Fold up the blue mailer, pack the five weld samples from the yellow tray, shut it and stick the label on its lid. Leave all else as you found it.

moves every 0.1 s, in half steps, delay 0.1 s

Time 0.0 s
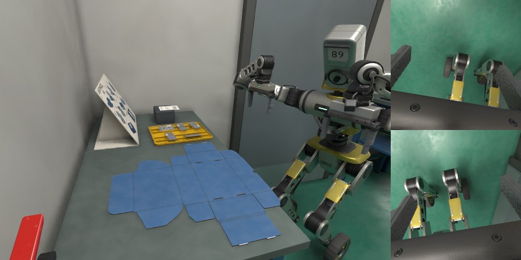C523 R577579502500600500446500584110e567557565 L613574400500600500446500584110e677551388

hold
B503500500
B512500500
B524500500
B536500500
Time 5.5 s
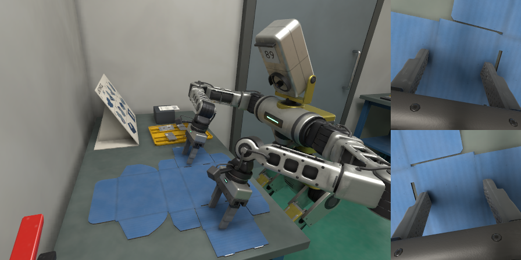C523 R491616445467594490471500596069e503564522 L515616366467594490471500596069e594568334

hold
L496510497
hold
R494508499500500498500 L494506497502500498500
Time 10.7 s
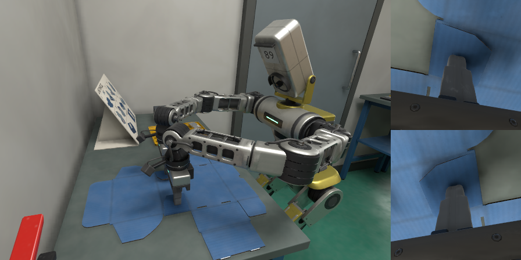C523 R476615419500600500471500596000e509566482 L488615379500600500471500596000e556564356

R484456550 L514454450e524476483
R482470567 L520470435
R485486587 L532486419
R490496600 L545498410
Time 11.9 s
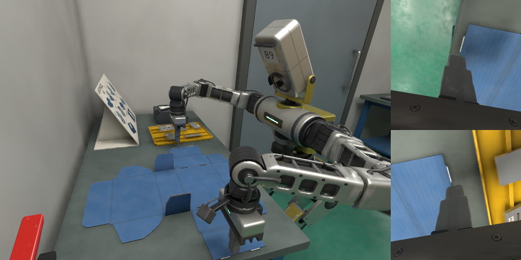C523 R482610475499600499472500596000e507564540 L524611336500600500471500596000e594566335

R518522514 L522522499
hold
hold
L500500500
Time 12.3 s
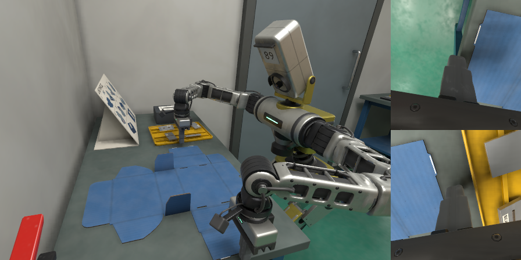C523 R486614478500600500472500596000e510566546 L529614335500600500471500596000e600567333

R502504498 L500502502
R501514496 L501512506
R499522492500498500500 L499520510500498500500
R501518490 L499518510
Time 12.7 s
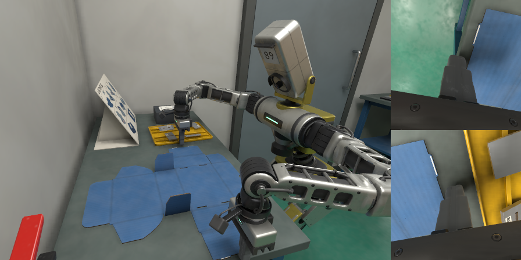C523 R486616477500600500471500596000e509567545 L529616336500600500471500596000e600568333

R501510490 L499510510
R503504492 L497504510
R503500490 L495500511
R503482490 L495482511
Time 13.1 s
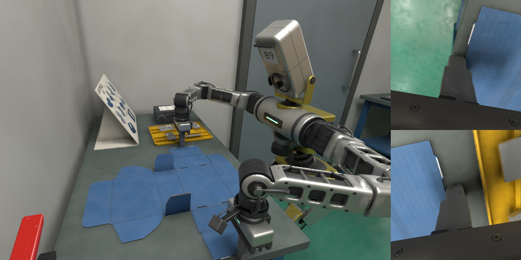C523 R486618475500600500471500596000e509568544 L528618338500600500470500595000e600568333

R502462488 L496460513
R507446479 L493446523
R510444468 L490444532
R513448456 L487450542
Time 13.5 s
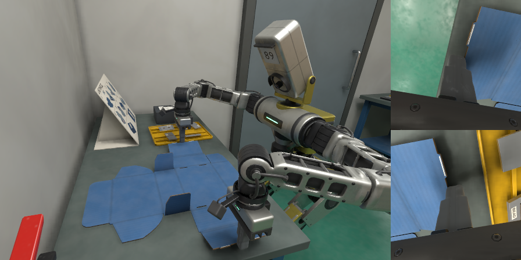C523 R487609473500600501471499596000e508565541 L528609340500600499470501595000e599566334

R513462456 L487462542
R500496500 L500496498
R486534548 L514534452
R486566548e514528547 L512564452
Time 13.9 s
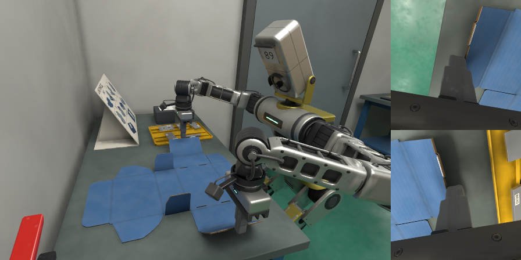C523 R487604471500600501471499596000e507561537 L527604342500600499470501595000e596564334

R494576519 L506576481
R500552498 L500552502
R503510490 L497512510
R506472481 L494474517
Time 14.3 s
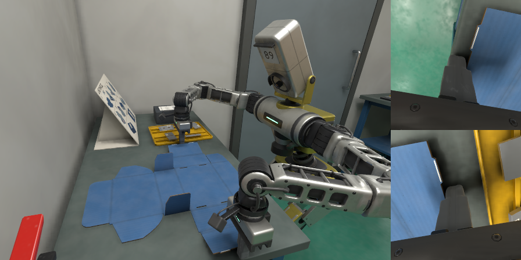C523 R486617475500600500471500596000e508567543 L528616339500600500470500595000e600568333

R507452475 L491452525
R512448464 L488448536
R513454456 L485454544e479476507
R516464448 L484464552
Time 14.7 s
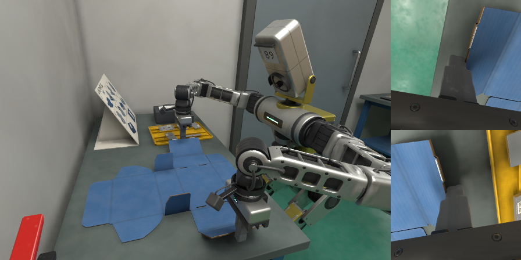C523 R488607469500600500471500596000e507563539 L527607344500600500470500595000e597566334

R517476443 L483476557
R517492445 L483494557
R514504450 L484504552
R512510454 L486510546
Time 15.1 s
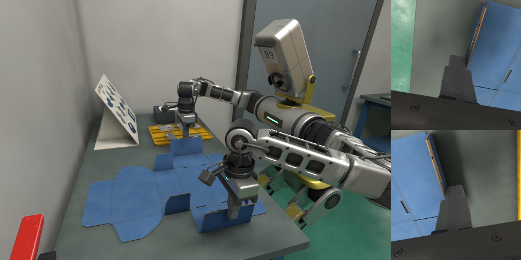C523 R491603458500600500471500596000e505560529 L523603355500600500470500595000e592562336

R510512466 L490512534
R497506510 L502506488
R483502559 L517502441
R478512577 L522512423
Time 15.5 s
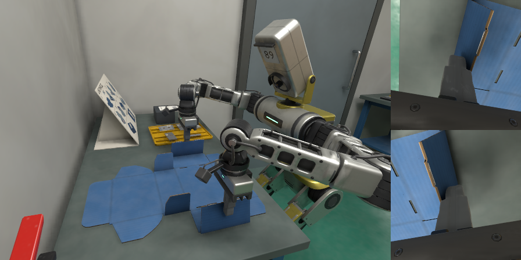C523 R492604457500600500471500596000e504560525 L522604357500600500470500596000e589563336

R483526575 L527526428
R510520565e522506566 L544520450
R539504556 L563504474
R564500540 L575500501
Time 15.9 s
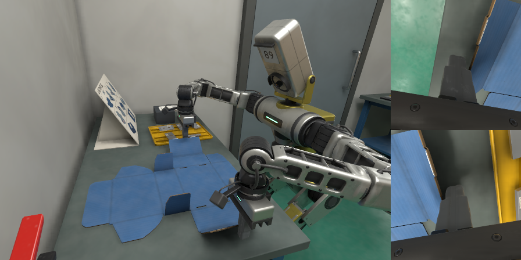C523 R491608472500600500471500596000e508563540 L531608344500600500470500595000e599566334

R577508522 L575508523
R581514502 L570516542
R577518484 L557520555
R561520458 L531520569
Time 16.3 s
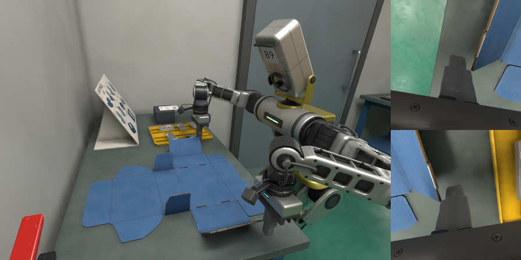C523 R508610476499600500471500596000e511564548 L546610350500600500470500595000e614570333

R545520440 L506520576e482492500
R531518442 L494516563e470486500
R519512457 L492510545
R507506477 L495506525
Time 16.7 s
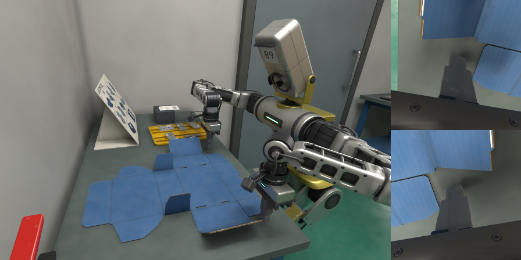C523 R517614465500600500471500596000e506564537 L548614364500600499470501595000e613569333

R501502492
L500500502
hold
R500502500 L500502500
R500510498 L497512504
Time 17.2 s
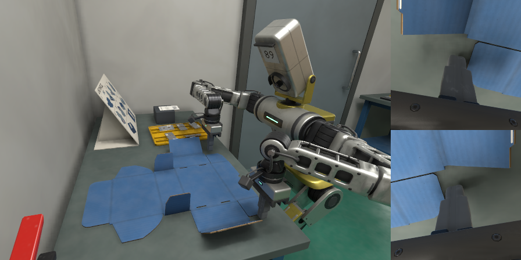C523 R517614463500600500471500596000e505564534 L547614366500600500470500595000e611569333

R501520494 L493520511
R501518492 L496518513
R501510492 L497510510
R503504490 L497504508
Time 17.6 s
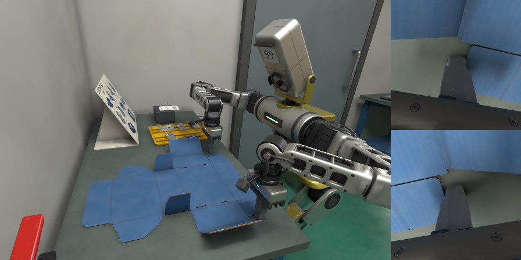C523 R518617461500600500471500596000e505565533 L546618368500600500470500595000e609569333

R503500490 L497500510
R503486492e501484490 L497486510
R503468490 L496468513
R505454479 L492454519
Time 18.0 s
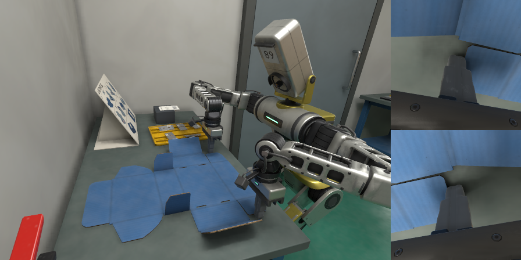C523 R518617461500600501471499596000e504564531 L546617369501600499470501595000e607569333

R507454477 L493456521
R501480496 L499482504
R496512517 L504514483
R494538519 L506538481
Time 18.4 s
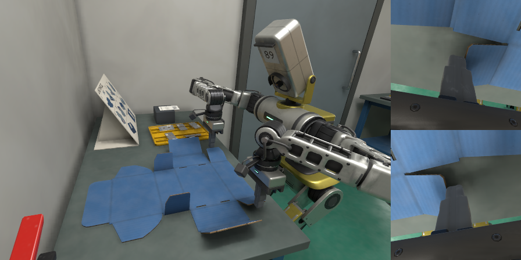C523 R518609459500600501471499596000e505560529 L545609371500600499470501595000e605566333

R497548508 L503546492
R501532496 L501532504
R503504490 L497506510
R504478485 L496478515
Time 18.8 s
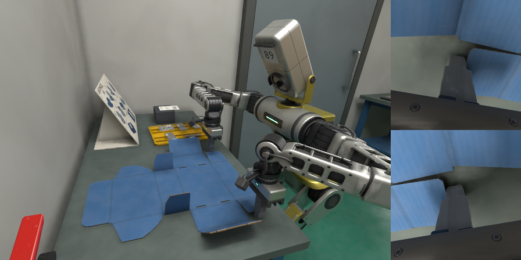C523 R518617460500600500471500596000e505565531 L546617369500600500470500595000e608569333

R505460477 L493458523
R510454466 L490454532e470472506
R511456458 L487458540
R514466452 L486468548
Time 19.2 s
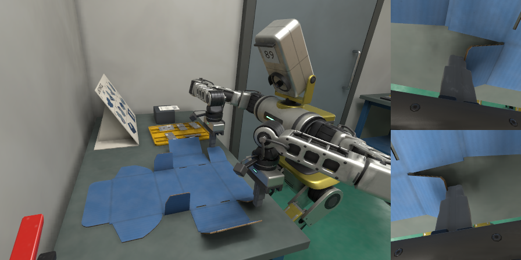C523 R519608456500600501471499596000e504561527 L545608374500600499470501596000e604566333

R516478448 L484478552
R514490450e499484448 L484490550
R514498452e500488454 L484498548
R513514456e500500454 L487514544
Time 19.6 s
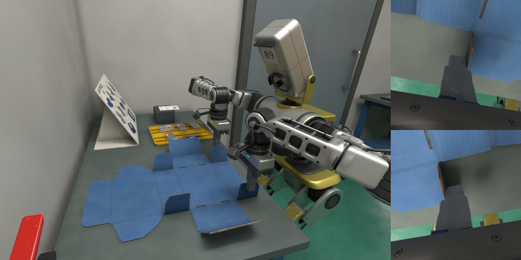C523 R522604446500600500471500596000e504556516 L541604384500600500470500596000e594561335

R511526460e499510458 L489526540
R510532466e498514466 L490532534
R508534471e498514472 L491534527
R507536477 L493536523
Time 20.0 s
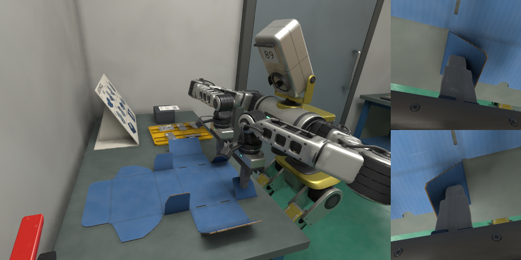C523 R525610437500600500471500596000e504558507 L539610392500600500470500595000e586560337

R506534481 L494534517
R503522490 L497522510
R500504498 L500504502
R496476515 L504478487
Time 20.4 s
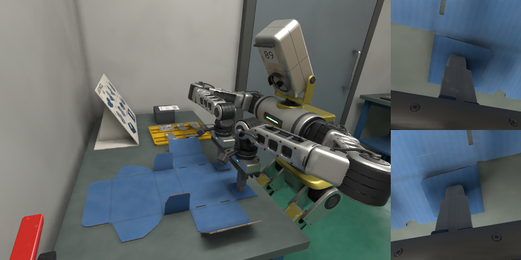C523 R526615434500600500471500596000e504561503 L538615395500600500470500595000e582562339

R492456533 L508456469
R486456550 L514456450
R483470559 L517468441
R489484540 L513484460
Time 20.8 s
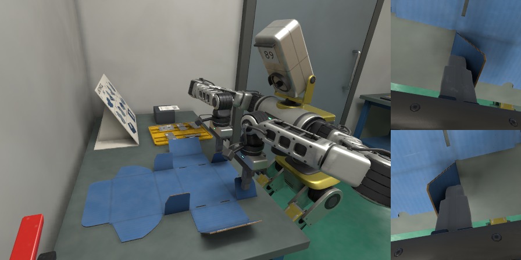C523 R524607442500600500471500596000e504558510 L540608387500600500470500595000e589561337

hold
R498500500 L500500498
hold
hold
